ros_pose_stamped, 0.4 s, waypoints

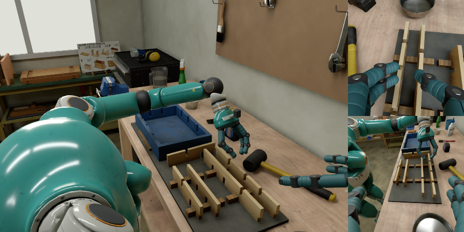R 461 -241 305, -17 87 -46, 99 13 -11, 126, tips 0 -75 146, 12 74 147, -12 74 147. L 524 79 148, 9 -62 -78, -100 -8 -6, 22, tips 0 21 146, 12 -19 147, -12 -19 147. Base. Camera 45 -535 637, 34 84 -43, 92 -38 -1
right_pose: {position: {x: 0.4608, y: -0.2411, z: 0.3051}, orientation: {x: -0.583, y: -0.625, z: -0.306, w: 0.420}}
right_gripper: {position: 0.1261}
right_thumb: {thumb_x: 0.0000, thumb_y: -0.0749, thumb_z: 0.1456}
right_index: {index_x: 0.0115, index_y: 0.0736, index_z: 0.1467}
right_middle: {middle_x: -0.0115, middle_y: 0.0736, middle_z: 0.1467}
left_pose: {position: {x: 0.5244, y: 0.0792, z: 0.1475}, orientation: {x: 0.686, y: -0.648, z: 0.260, w: 0.202}}
left_gripper: {position: 0.0223}
left_thumb: {thumb_x: 0.0000, thumb_y: 0.0205, thumb_z: 0.1457}
left_index: {index_x: 0.0115, index_y: -0.0189, index_z: 0.1466}
left_middle: {middle_x: -0.0115, middle_y: -0.0189, middle_z: 0.1466}
base: {forward: 0.0000, left: 0.0000, turn_left: 0.000}

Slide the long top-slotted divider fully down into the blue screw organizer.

right_pose: {position: {x: 0.4606, y: -0.2411, z: 0.3054}, orientation: {x: -0.583, y: -0.625, z: -0.306, w: 0.420}}
left_pose: {position: {x: 0.5439, y: 0.0694, z: 0.0929}, orientation: {x: 0.675, y: -0.671, z: 0.233, w: 0.200}}
left_thumb: {thumb_x: 0.0000, thumb_y: 0.0208, thumb_z: 0.1459}
left_index: {index_x: 0.0115, index_y: -0.0191, index_z: 0.1470}
left_middle: {middle_x: -0.0115, middle_y: -0.0191, middle_z: 0.1470}
